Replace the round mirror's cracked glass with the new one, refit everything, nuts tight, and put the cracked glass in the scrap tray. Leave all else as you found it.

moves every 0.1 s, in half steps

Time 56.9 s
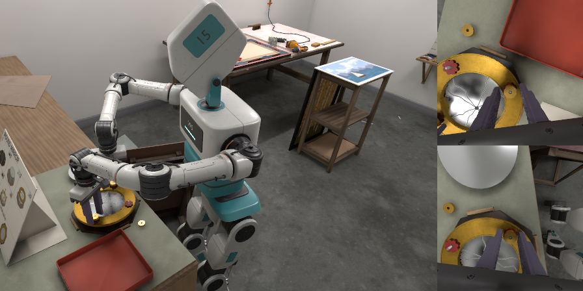C534 R406724498500600500593500536026e402645572 L402724451500600499467500406041e466643414

hold
hold
hold
R498500499500492500500 L499500502500492500500
R498500499500452500500 L499500502500452500500e502494501
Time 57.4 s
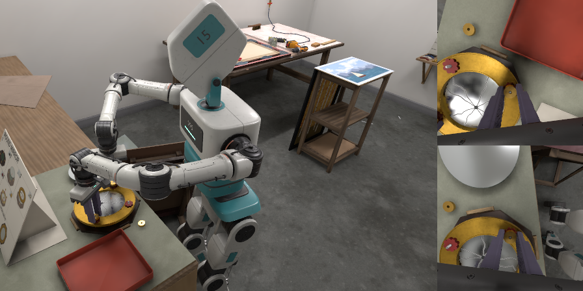C534 R406724498500600500593500538025e402645572 L402724451500600499469499405026e466643414

R498500499499410502500 L499500502499412502500
R498500499499392502500 L500500500499394502500e502486501
R498500499499390502500 L500500500499388502500
R498500499499390502500 L500500500500388500500
R498500499499388502500e499496502 L500500500500390500500e498490506
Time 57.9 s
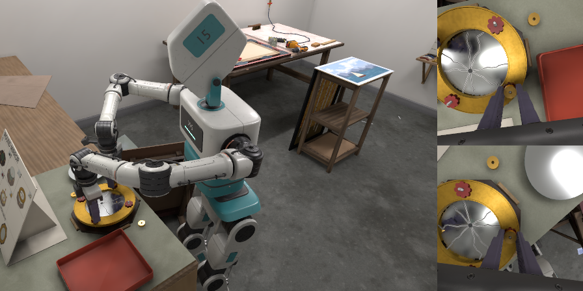C534 R406724498500600500511500599025e402646572 L402724451500600499568499427026e466641415

R498500499499388502500 L500500500500390500500
R498500499499390502500 L500500500500388500500e501488502
R498500499500390500500 L500500500499388502500
R498500499500388500500 L500500500499390502500e501486502
R498500499500388500500 L500500500499390502500
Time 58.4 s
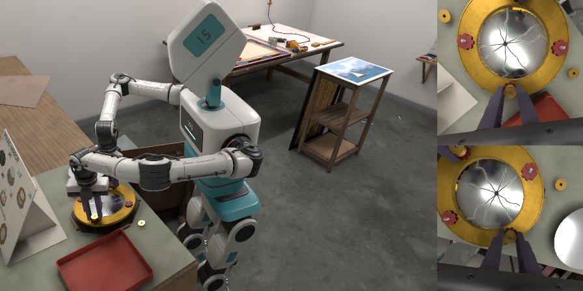C534 R406724498500600500418500558025e402646572 L402724451500600500597500524026e466638416

R498500499499390502500 L500500500500388500500e501488504
R498500499499390502500 L502500501500388500500
R498500499500390500500 L502500501500390500500e500484506
R498500499500390500500e500498500 L502500501499390502500
R498500499499390502500 L502500501500390500500
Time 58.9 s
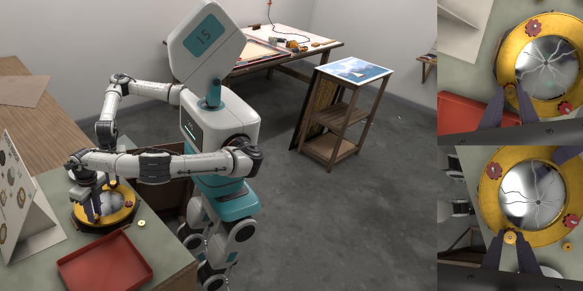C534 R406724498500600500405500468025e402646572 L402724451500600500536500593026e465634418

R499500498499388502500 L502500501500390500500e497486510
R499500498499388502500 L502500501500390500500
R498500499499390502500e500496500 L502500501500390500500e496484514
R498500499499390502500 L502500501500388500500
R498500499499388502500 L502500501500388500500
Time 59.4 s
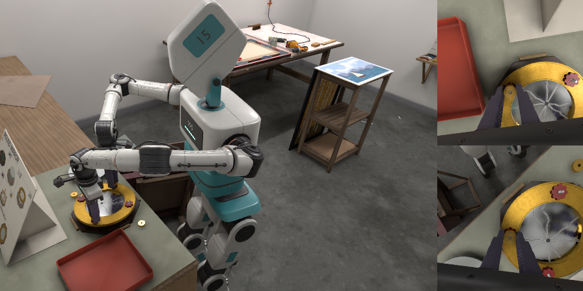C534 R406724498500600500482500402025e402646572 L402724451500600500437500577026e465630421

R498500499499388502500 L502500501500390500500
R498500499499390502500 L502500501500390500500
R498500499499390502500e500496500 L501500502500390500500e500500500
R498500499499390502500 L501500502500390500500
R498500499499396502512 L501500502500396500511
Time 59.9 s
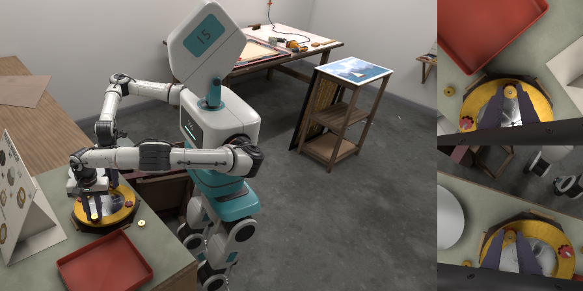C534 R406724498500600500583500444025e402646572 L402724451500600499404500473026e465629422

R498500499499436502500 L499500502500436500500
R498500499499478502500 L499500502500478500500
hold
hold
R502500501
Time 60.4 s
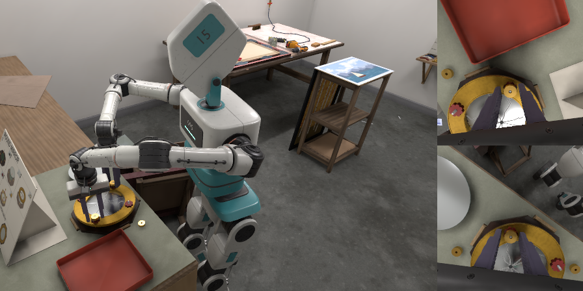C534 R405724498499600500592500461037e402646572 L402724451501600499411500455037e465628423

hold
hold
R500500500499548498500 L500500500500548500500
R500500500499598498500e501498498 L500500500500598500500
R500500500500614500500 L501500498500612500500
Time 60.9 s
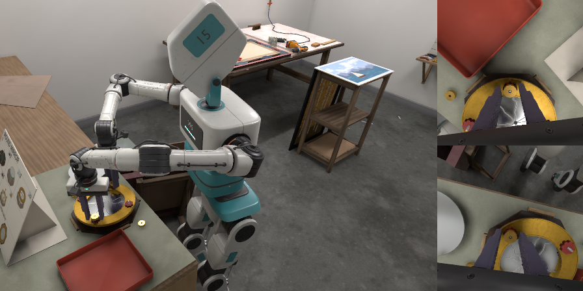C534 R406724498500600499572499431037e402646573 L402724451500600499400500490037e465630421

R500500500500614500500 L501500498500614500500e504514486
R500500500500614500500 L500500500500614500500
R500500500499614498500e500496500 L500500500501614498500e500514494
R501500498498612499500 L500502500501614498500
R500500500500614500500 L500500500500614500500
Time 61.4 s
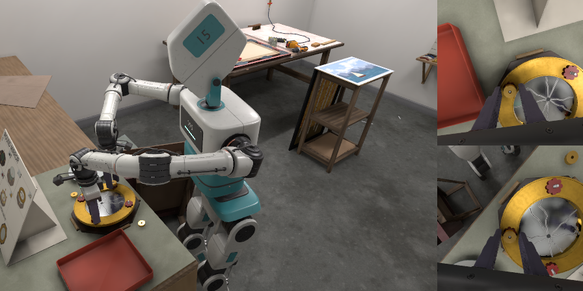C534 R406724498500600499472499404037e402646572 L402724451500600500446500584037e465634418

R500500500501614498500 L501500498500614500500e502512492
R500500500498614499500 L500500500500614500500
R500500500498614499500e500496500 L500500500500612500500e499512496
R500500500500614500500 L500500500500612500500
R500500500500614500500 L500500500500614500500e499510498
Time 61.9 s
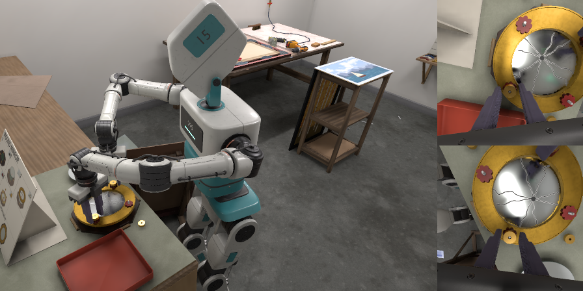C534 R406724498500600500400499492037e402645572 L402724451500600500558500581037e466638416

R500500500498614499500 L501500498498614499500
R500500500498614499500 L500500500498614499500
R500500500501614498500e501496498 L500502500500614500500e499508498
R500500500501612498500 L500500500500614500500
R500500500500612500500 L500498500500614500500
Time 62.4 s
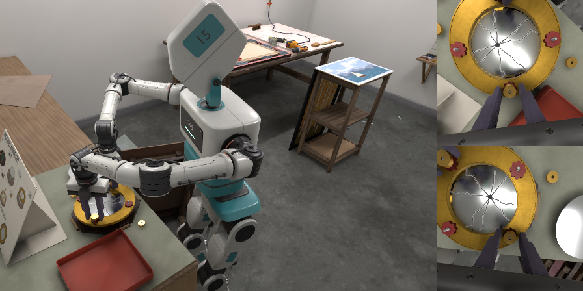C534 R406724498500600500446500584037e402645572 L402724451500600499599500486037e466641415

R500502500500614500500 L500500500500614500500e501510496
R500500500500614500500e500496500 L500502500500614500500
R500498500500614500500 L500500500500614500500
R500500500500614500500 L500500500500614500500e501504498
R500502500498614499500 L500500500500614500500
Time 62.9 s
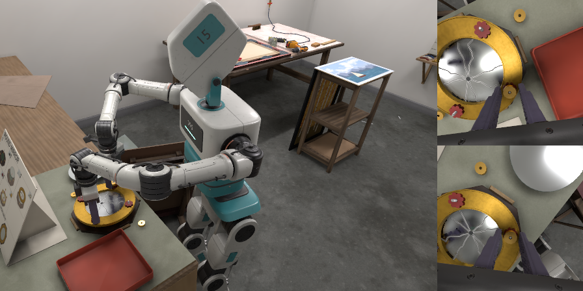C534 R406724498500600500550501587037e402645572 L402724451500600500533500406037e466643414

R500500500498606499463 L500500500500606500463
R500500500501566498500 L500502500500566500500
R500500500501524498500 L500500500500522500500
hold
hold
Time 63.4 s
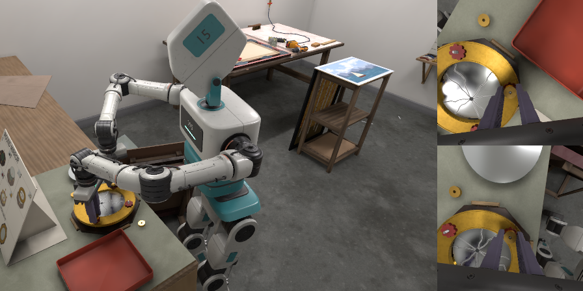C534 R406724498500600499580500559026e402646572 L402724451500600500493500400026e466645413

hold
R498500499499490502500e501492498 L501500498500492500500
R498500499499450502500 L501500498500452500500e499490502
R498500499499408502500 L501500498500408500500
R498500499499390502500 L501500498500388500500
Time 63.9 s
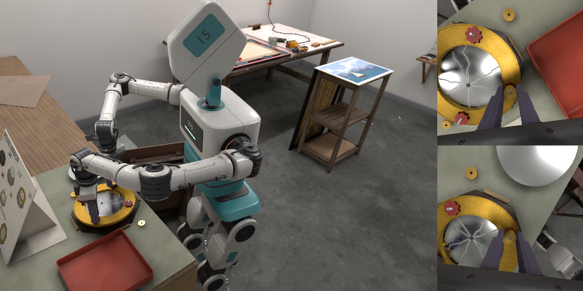C534 R406724498501600499544500590025e402645572 L402724451500600500539500408026e466643414

R498500499499386502500 L501500498500384500500e497490505
R498500499499386502500 L501500498500384500500
R498500499499386502500 L501500498500384500500
R498500499499386502500e500496500 L501500498500384500500e499488504
R498500499499386502500 L501500496500386500500
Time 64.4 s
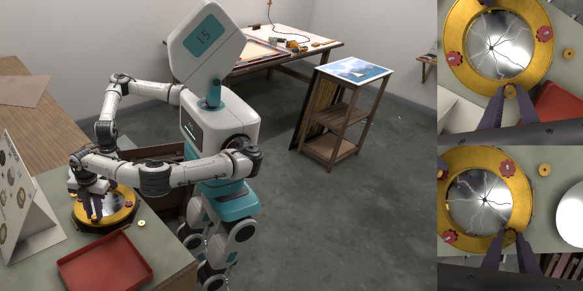C534 R406724498501600500441500581025e402645572 L402724451500600500600500492026e466641415

R498500499499386502500 L501500496500386500500
R498500499499386502500 L501500496500384500500e502488501
R498500499499386502500 L503500497500384500500
R498500499499386502500 L503500497498384499500e501484504
R498500499499386502500 L503500497498384499500
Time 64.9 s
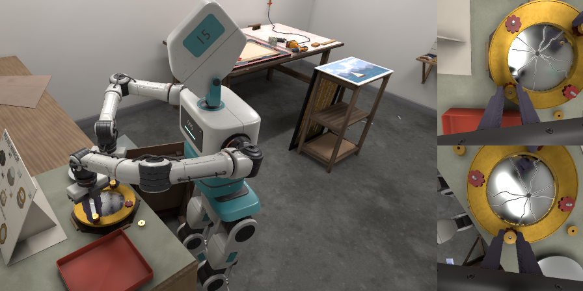C534 R406724498500600500400500495025e402646572 L402724451500600500562500578026e466638416

R498500499499386502500e501494498 L503500497498384499500
R498500499499386502500 L502500499498384499500e500486506
R498500499499386502500 L504500499498384499500
R498500499499386502500 L504500499498386499500e500482508
R498500499499386502500 L504500499500386500500
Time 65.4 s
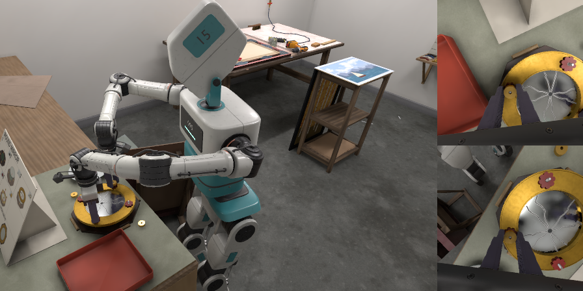C534 R406724498501600500458500409025e402646572 L402724451499600500459500591026e466635417

R498500499499386502500 L502500499500384500500e500482508
R498500499499386502500 L502500501501384498500
R498500499498386501500 L502500501500386500500e499482512
R500500500498386501500 L502500501500386500500
R500500500499386502500 L502500501500386500500e499482512
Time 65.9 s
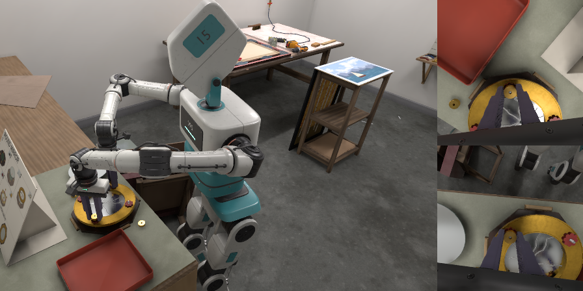C534 R406724498500600500569500428025e402646572 L402724450500600500400500494026e465631420

R500500500499394502512 L502500501500394500511
R500500500500434500500 L500500500500434500500
L500500500500478500500
L500500500500496500500
R500500500500500500500
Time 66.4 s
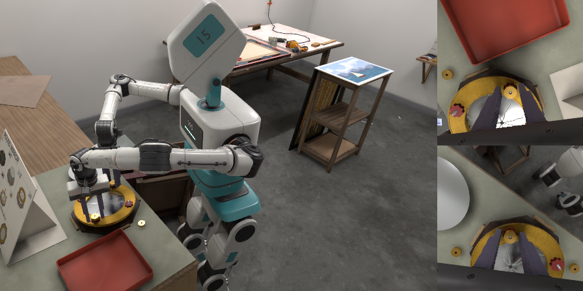C534 R406724498500600500592500461037e402647573 L402724451500600500411500455037e465629421

hold
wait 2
R500500500500548500500e501492498 L499500502500550500500e501502498
R500500500500596500500 L499500502500598500500
R500500500500612500500 L500500500500612500500
R501500498500614500500 L501500498500612500500e501516488
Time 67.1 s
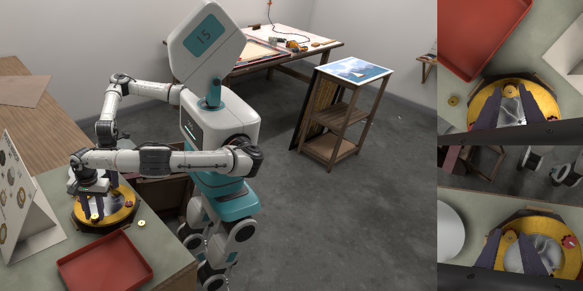C534 R406724498500600500556500417037e402646572 L402724451500600500401500512037e465631419

R501500498498614499500 L501500498501614498500
R500500500498614499500 L500500500501614498500e500516494
R499500502501614498500e500496500 L500500500500614500500
R500500500501614498500 L500500500500614500500
R501500498498614499500 L500500500500614500500
